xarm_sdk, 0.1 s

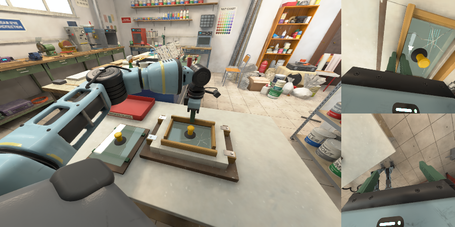R 428 -350 197, 0 0 -100, 0 -100 0, 110. L 603 210 85, 0 0 -100, -94 -34 0, 12. Base. Camera 193 50 425, 66 46 -59, 57 -82 0
right.set_servo_cartesian([428.3, -349.6, 197.0, 180.0, -0.1, -0.1])
right.set_gripper_position(850)
left.set_servo_cartesian([603.3, 209.6, 85.4, -179.8, -0.3, -70.2])
left.set_gripper_position(90)
base.move(0.0, 0.0, 0.0)

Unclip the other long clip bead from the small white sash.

right.set_servo_cartesian([428.5, -349.6, 196.8, 180.0, 0.0, -0.1])
left.set_servo_cartesian([610.6, 211.7, 93.0, -179.7, -0.3, -70.3])
left.set_gripper_position(0)
